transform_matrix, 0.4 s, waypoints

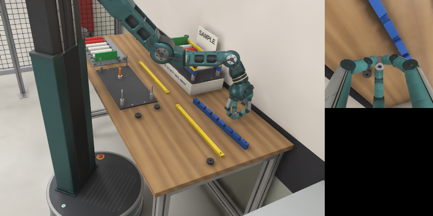R 635 103 52, 0 0 -100, -96 27 -1, 12, tips 0 -13 152, 13 8 152, -14 8 152. Base. Camera 623 -951 756, -23 79 -57, 94 32 7
matrix: -0.272 -0.962 0.004 0.635 -0.962 0.272 -0.005 0.103 0.003 -0.006 -1.000 0.052; gripper: 0.012; thumb: 0.000 -0.013 0.152; index: 0.013 0.008 0.152; middle: -0.014 0.008 0.152
base: 0.000 0.000 0.000

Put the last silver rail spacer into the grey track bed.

matrix: -0.100 -0.995 -0.003 0.543 -0.995 0.100 -0.006 0.142 0.007 0.003 -1.000 0.069; gripper: 0.000; thumb: 0.000 -0.001 0.146; index: -0.002 -0.001 0.143; middle: 0.001 -0.001 0.143
